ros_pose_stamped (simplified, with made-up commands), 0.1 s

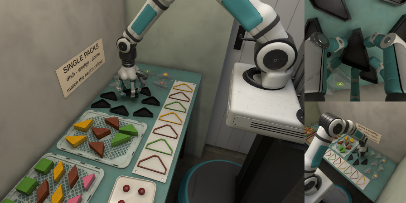R 615 -24 57, 1 0 -100, 95 33 0, 56, tips 0 -36 146, 35 -11 146, 22 29 147, -21 29 146, -35 -12 147. Base. Camera 234 736 662, 26 -74 -62, -94 -33 0
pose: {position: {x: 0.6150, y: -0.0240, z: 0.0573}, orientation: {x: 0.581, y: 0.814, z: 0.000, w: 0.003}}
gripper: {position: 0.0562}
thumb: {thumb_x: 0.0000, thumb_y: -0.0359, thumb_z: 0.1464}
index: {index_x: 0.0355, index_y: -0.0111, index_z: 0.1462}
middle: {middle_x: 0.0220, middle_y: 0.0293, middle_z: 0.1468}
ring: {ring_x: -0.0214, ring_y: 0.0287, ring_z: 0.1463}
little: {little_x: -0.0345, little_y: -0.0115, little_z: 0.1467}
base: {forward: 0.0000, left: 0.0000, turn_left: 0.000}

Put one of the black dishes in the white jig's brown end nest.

pose: {position: {x: 0.5959, y: 0.0033, z: 0.0654}, orientation: {x: 0.580, y: 0.815, z: 0.000, w: 0.002}}
gripper: {position: 0.0416}
thumb: {thumb_x: 0.0000, thumb_y: -0.0289, thumb_z: 0.1441}
index: {index_x: 0.0258, index_y: -0.0091, index_z: 0.1429}
middle: {middle_x: 0.0144, middle_y: 0.0214, middle_z: 0.1438}
ring: {ring_x: -0.0156, ring_y: 0.0216, ring_z: 0.1434}
little: {little_x: -0.0245, little_y: -0.0082, little_z: 0.1438}
base: {forward: -0.0001, left: -0.0001, turn_left: 0.000}
